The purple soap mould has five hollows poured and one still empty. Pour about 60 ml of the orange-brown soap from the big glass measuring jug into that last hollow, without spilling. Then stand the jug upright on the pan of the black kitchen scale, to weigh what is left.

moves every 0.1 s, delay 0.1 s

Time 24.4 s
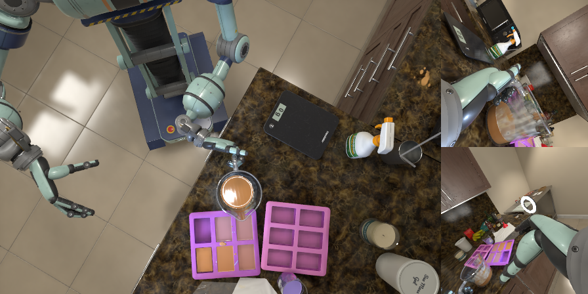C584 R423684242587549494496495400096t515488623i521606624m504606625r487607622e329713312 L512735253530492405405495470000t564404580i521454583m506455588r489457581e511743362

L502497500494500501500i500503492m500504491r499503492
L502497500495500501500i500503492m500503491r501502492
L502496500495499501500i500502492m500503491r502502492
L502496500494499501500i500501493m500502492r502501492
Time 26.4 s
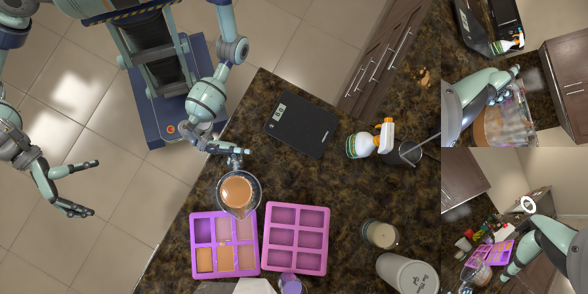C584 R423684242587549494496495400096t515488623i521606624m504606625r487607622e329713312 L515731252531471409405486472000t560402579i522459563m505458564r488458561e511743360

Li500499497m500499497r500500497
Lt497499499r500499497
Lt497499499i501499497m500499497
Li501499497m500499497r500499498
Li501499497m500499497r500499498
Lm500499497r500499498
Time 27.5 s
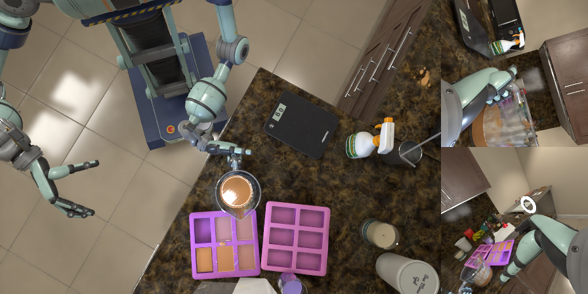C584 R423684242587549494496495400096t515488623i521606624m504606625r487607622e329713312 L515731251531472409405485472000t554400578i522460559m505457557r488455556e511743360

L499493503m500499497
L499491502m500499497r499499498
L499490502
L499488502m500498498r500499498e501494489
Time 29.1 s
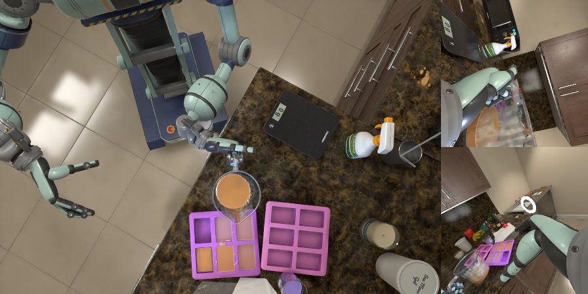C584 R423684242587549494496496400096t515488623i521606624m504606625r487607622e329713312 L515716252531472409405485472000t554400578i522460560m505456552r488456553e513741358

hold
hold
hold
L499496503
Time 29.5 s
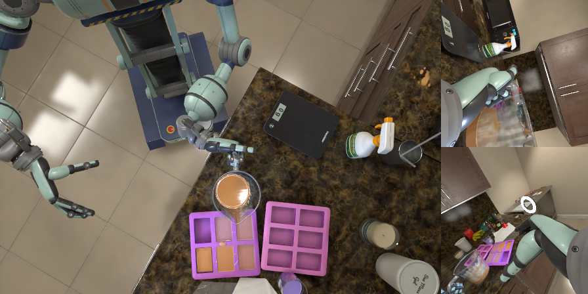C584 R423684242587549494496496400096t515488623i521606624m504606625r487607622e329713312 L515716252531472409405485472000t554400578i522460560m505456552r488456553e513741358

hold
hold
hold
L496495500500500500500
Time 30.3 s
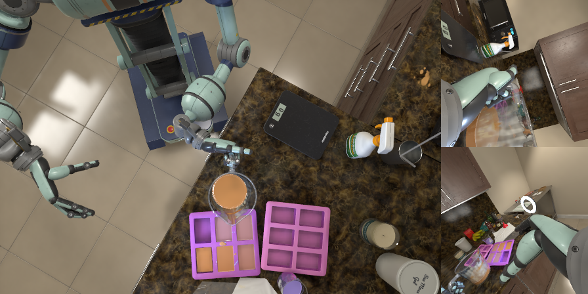C584 R423684242587549494496496400096t515488623i521606624m504606625r487607622e329713312 L511715250530479407405489472000t554400578i522460560m505456552r488456553e511741356

L481488492510502498500r499499498
L479487491511502497500
L477486491512503497500
L476486491513503498500r500499498
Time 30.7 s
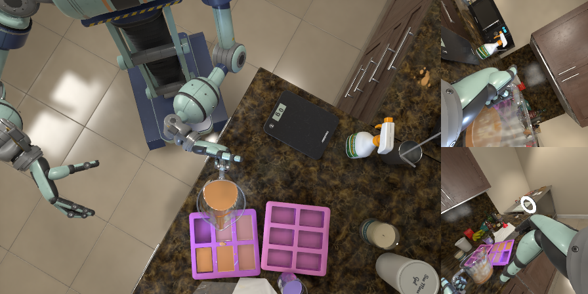C584 R423684242587549494496496400096t515488623i521606624m504606625r487607622e329713312 L503711245527495404404497474000t554400578i522460560m505456552r487457553e506739351

L476486491513502498500
L479487490513502498500e486486476
L483490491514502498500r500499498
L488494491513502498500
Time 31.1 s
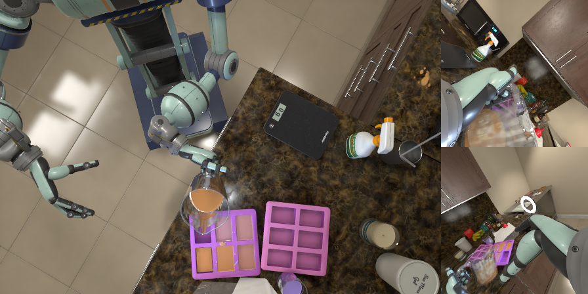C584 R423684242587549494496496400096t515488623i521606624m504606625r487607622e329713312 L494709240524515404403505477000t554400578i522460560m505456552r487457552e500735343

L492497492513501499500e496484480
L496499494512500499500r500499498e503482479
L498499494511500499500e503483481
L499500495510501499500e500486484
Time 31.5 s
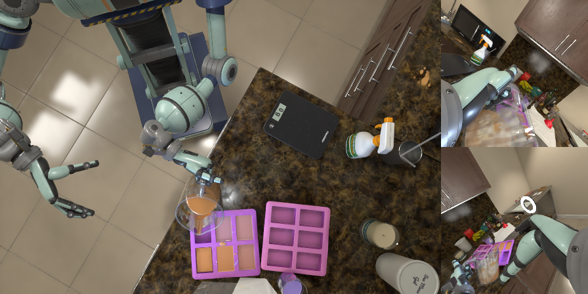C584 R423684242587549494496496400096t515488623i521606624m504606625r487607622e329713312 L492710236524531408403511479000t554400578i522460560m505456552r488457552e500730337

L499499496510501500500e500486485
L499499497509500500500r500499498e500486485
L499499498507500499500
L499499498506500499500e498488488
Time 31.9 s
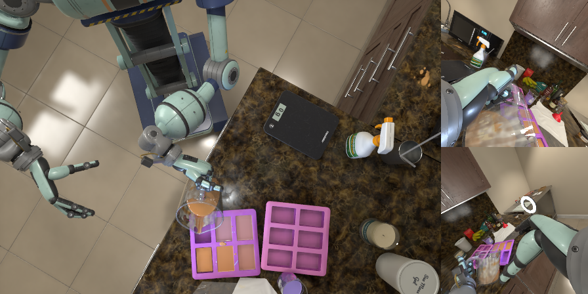C584 R423684242587549494496496400096t515488623i521606624m504606625r487607622e329713312 L492712234524542413403515481000t554400578i522460559m505456552r488457552e501726333

L499498499506500500500
L499497500505500500500
L498498501504500500500e500490490
hold
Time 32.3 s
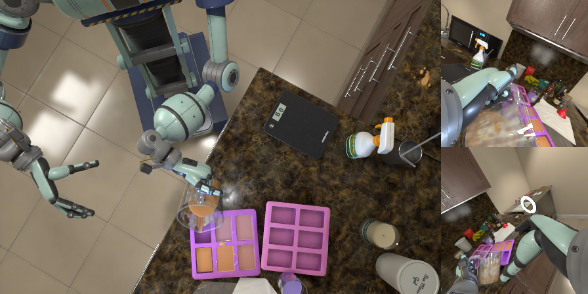C584 R423684242587549494496496400096t515488623i521606624m504606625r487607622e329713312 L492712232524548416403517482000t554400578i522460559m505456552r488457552e501724331

L500496502
L500496503501500501500
Lr500499498
L499496503
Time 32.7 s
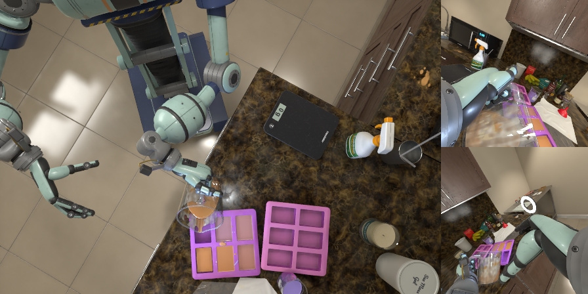C584 R423684242587549494496496400096t515488623i521606624m504606625r487607622e329713312 L492713232524549416403516482000t554400578i522460559m505456552r488457552e502723330

hold
hold
hold
hold
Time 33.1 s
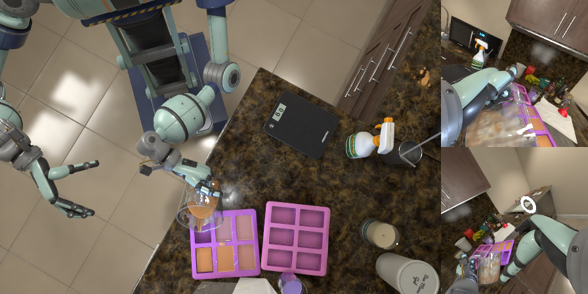C584 R423684242587549494496496400096t515488623i521606624m504606625r487607622e329713312 L492712232524549416403516482000t554400578i522460559m505456552r488457552e502723330

L499496503501500500500
hold
hold
hold
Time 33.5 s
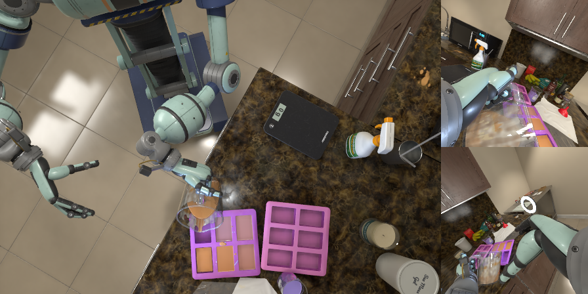C584 R423684242587549494496496400096t515488623i521606624m504606625r487607622e329713312 L492712232524550417403517482000t554400578i522460559m505456552r488457551e501723330

hold
hold
hold
hold
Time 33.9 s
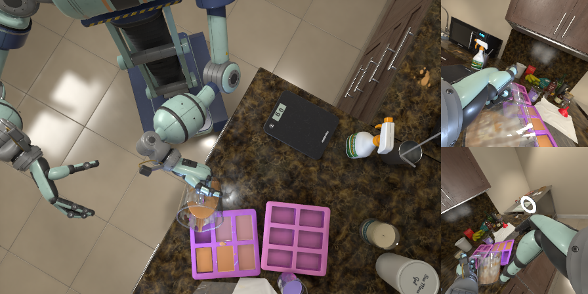C584 R423684242587549494496496400096t515488623i521606624m504606625r487607622e329713312 L492712232524550417403517482000t554400578i522460559m505456552r488457551e501723330

hold
hold
hold
hold
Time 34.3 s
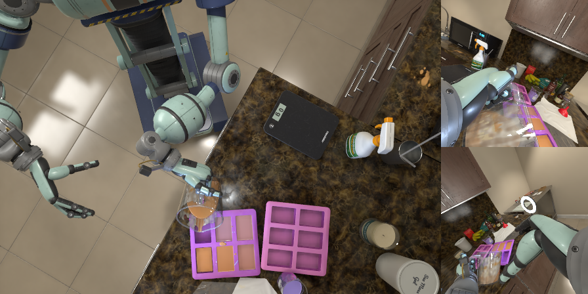C584 R423684242587549494496496400096t515488623i521606624m504606625r487607622e329713312 L492712232524550417403517482000t554400578i522460559m505456552r488457551e501723330

hold
hold
hold
hold
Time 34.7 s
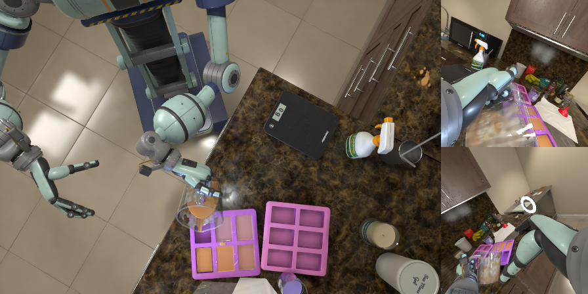C584 R423684242587549494496496400096t515488623i521606624m504606625r487607622e329713312 L492712232524550417403517482000t554400578i522460559m505456552r488457551e501723330

hold
L500498502502500499500
L500500500504500498500
L500502499505500498500e498491492
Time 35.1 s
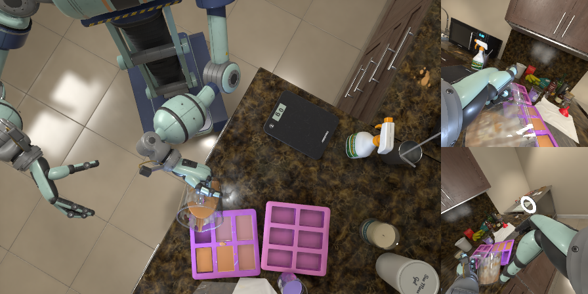C584 R423684242587549494496496400096t515488623i521606624m504606625r487607622e329713312 L492713232525552418403518482000t554400578i522460559m505456552r488457551e501722329

L499502499505499498500e500488490
L500501499505499498500
L500500499505500498500e500488490
L500500499505500499500r500499498e501487490
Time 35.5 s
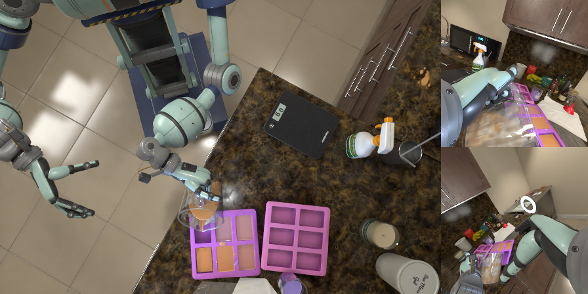C584 R423684242587549494496496400096t515488623i521606624m504606625r487607622e329713312 L492716230527556422404523483000t554400578i522460559m505456552r488457551e502719327

L499498500504500500500
L499496500503500500500e498489492
L499496501503500500500e497490493
L499496501503500500500e498490493
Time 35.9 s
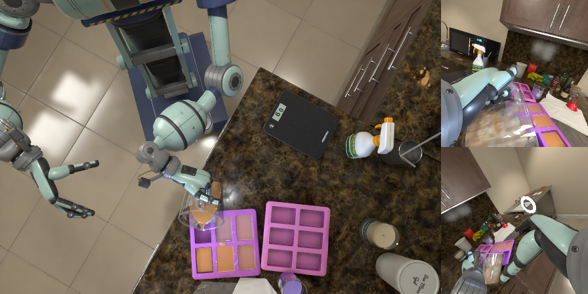C584 R423684242587549494496496400096t515488623i521606624m504606625r487607622e329713312 L492716229528559424404524484000t554400578i522460559m505456552r488457551e503716325

L499497501i500499498e498491493
L500497501502500500500e498492494
L500496502502500500500e497493495
L499495502502500500500r500499498e496493495
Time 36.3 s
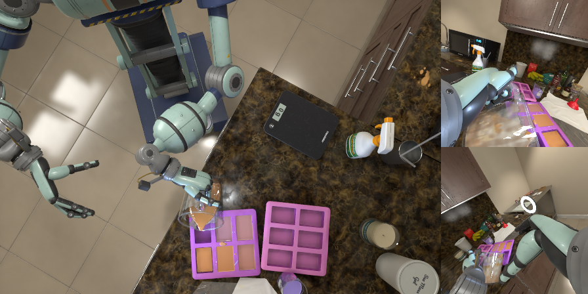C584 R423684242587549494496496400096t515488623i521606624m504606625r487607622e329713312 L492717228528561426404525484000t554400578i522460559m505456552r488457551e503715324

L498495502502500500500
L498495502502500500500
L499495502
L500495502502500500500
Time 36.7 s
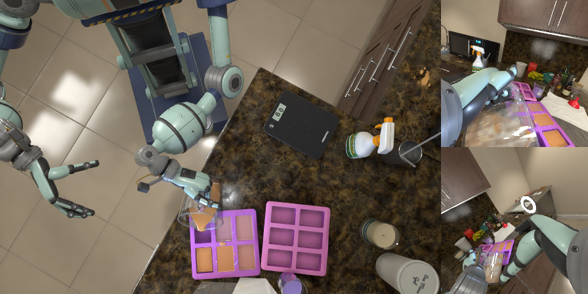C584 R423684242587549494496496400096t515488623i521606624m504606625r487607622e329713312 L492716228528563427404525485000t554400578i522460559m505456552r488457551e503714323

Le499491494
L499495502
L499495502501500500500
L499495502502500500500
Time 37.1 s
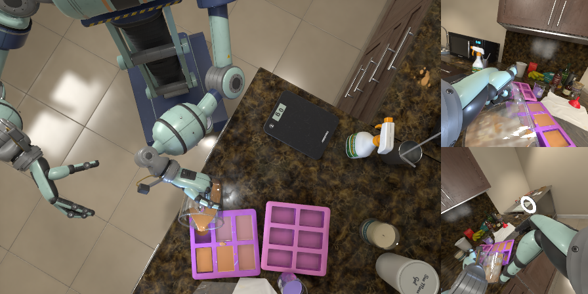C584 R423684242587549494496496400096t515488623i521606624m504606625r487607622e329713312 L492716227528563428404526485000t554400578i522460559m505456552r488457551e503713322

L499495502
Li501499499
hold
L499496503502500501500e498492495
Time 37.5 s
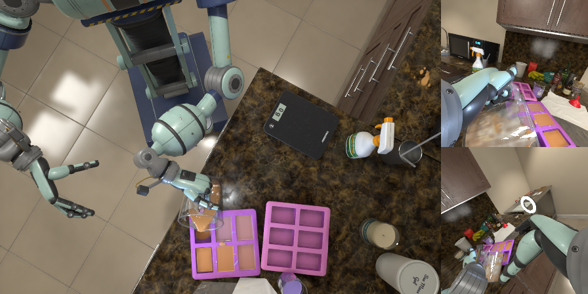C584 R423684242587549494496496400096t515488623i521606624m504606625r487607622e329713312 L492716227528564429405526485000t554400578i522460559m506456552r488457551e503712322

Le499490494
L500495503501500500500
hold
hold
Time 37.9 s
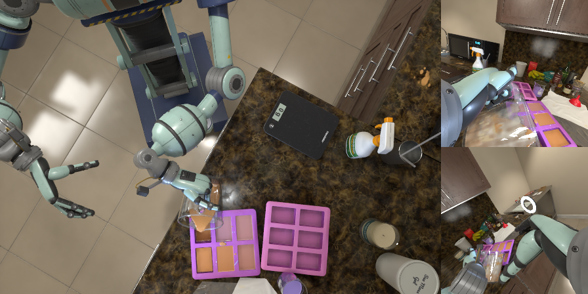C584 R423684242587549494496496400096t515488623i521606624m504606625r487607622e329713312 L492716227528565429404526486000t554400578i523460559m506456552r488457551e504711321

L499496503
hold
hold
hold
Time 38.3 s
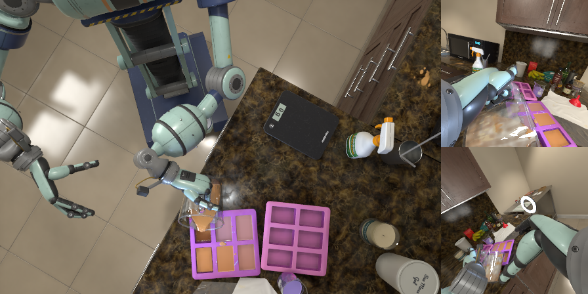C584 R423684242587549494496496400096t515488623i521606624m504606625r487607622e329713312 L492716227528565429404526486000t554400578i523460559m506456552r488457551e504711321

hold
hold
hold
hold
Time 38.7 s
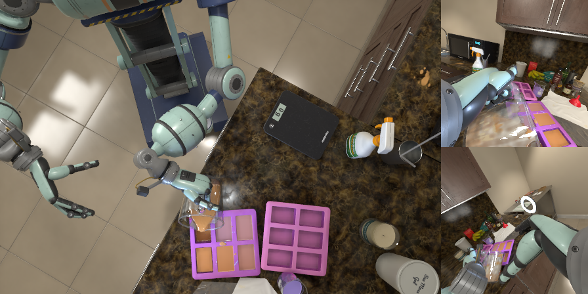C584 R423684242587549494496496400096t515488623i521606624m504606625r487607622e329713312 L492716227528565429404526486000t554400578i523460559m506456552r488457551e504711321

hold
hold
hold
hold
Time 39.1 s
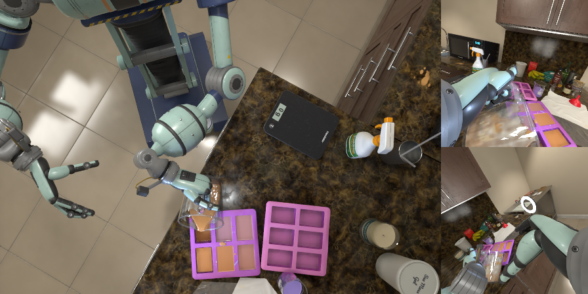C584 R423684242587549494496496400096t515488623i521606624m504606625r487607622e329713312 L492716227528565429404526486000t554400578i523460559m506456552r488457551e504711321

hold
hold
hold
hold
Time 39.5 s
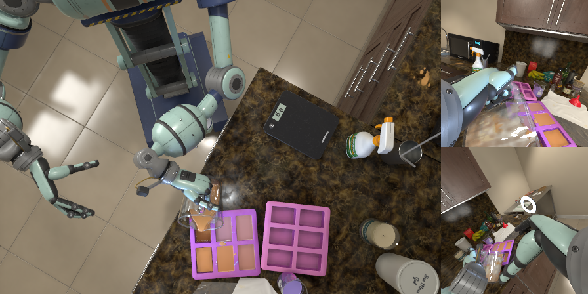C584 R423684242587549494496496400096t515488623i521606624m504606625r487607622e329713312 L492716227528565429404526486000t554400578i523460559m506456552r488457551e504711321

hold
hold
hold
hold
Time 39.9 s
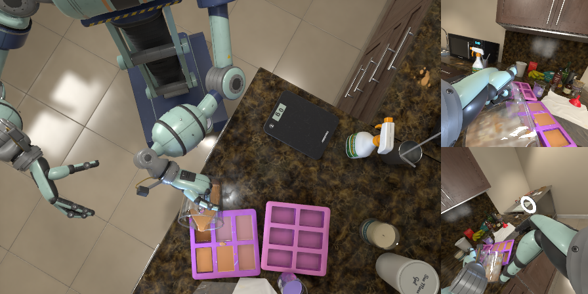C584 R423684242587549494496496400096t515488623i521606624m504606625r487607622e329713312 L492716227528565429404526486000t554400578i523460559m506456552r488457551e504711321

hold
hold
L499497505499500500500
L500498507497500501500e496505503
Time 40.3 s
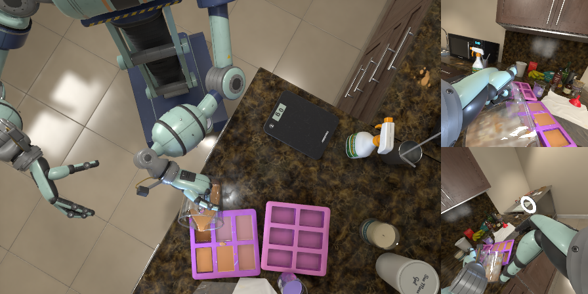C584 R423684242587549494496496400096t515488623i521606624m504606625r487607622e329713312 L492716227528564429404526485000t554400578i523460559m506456552r488457551e504711321

L500499509495500501500e497510506
L500497511494500501500e497511507
L500496511493500500500e498509506
L500495510493500501500i500499498e497508506
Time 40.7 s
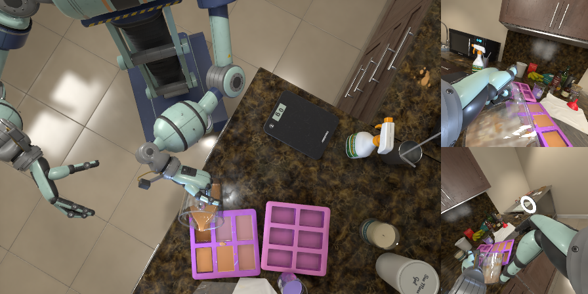C584 R423684242587549494496496400096t515488623i521606624m504606625r487607622e329713312 L492716230527558423404524484000t554400578i523459559m506456552r488457551e504717325

L499495510493500501500e497508506
L499495510493500501500e496508506
hold
L500496504r500499498
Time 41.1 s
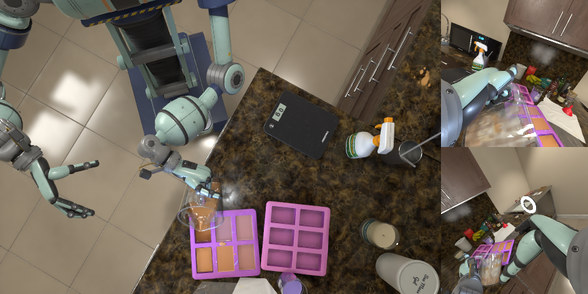C584 R423684242587549494496496400096t515488623i521606624m504606625r487607622e329713312 L492715232527551419404521482000t554400578i522459559m506456552r488457551e504721329

L500496503
hold
L499496503500500500500
hold
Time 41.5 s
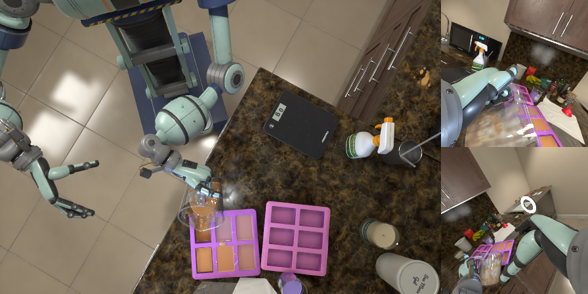C584 R423684242587549494496496400096t515488623i521606624m504606625r487607622e329713312 L492715232527551419404521482000t554400578i522459559m506456552r488457551e504721329

hold
hold
hold
hold
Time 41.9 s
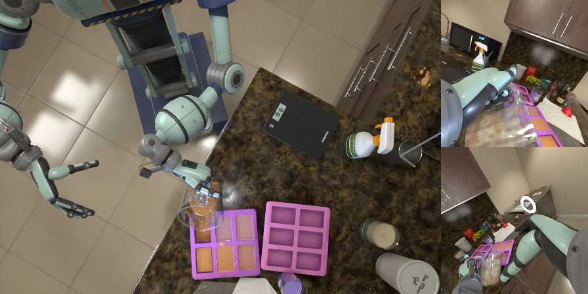C584 R423684242587549494496496400096t515488623i521606624m504606625r487607622e329713312 L492715232527551418404521482000t554400578i522459559m506456552r488457551e504721329

hold
hold
hold
hold
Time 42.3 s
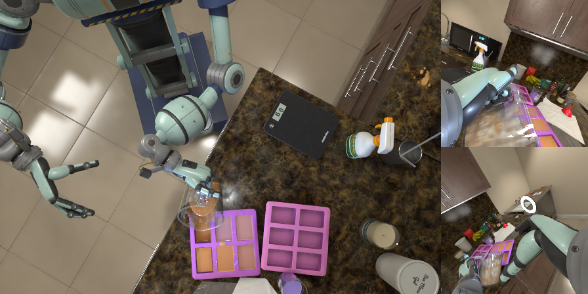C584 R423684242587549494496496400096t515488623i521606624m504606625r487607622e329713312 L492715232527551418404521482000t554400578i522459559m506456552r488457551e504721329

L500494506497500500500
L501490509493499500500
L503488513491500500500
L506488516490501500500
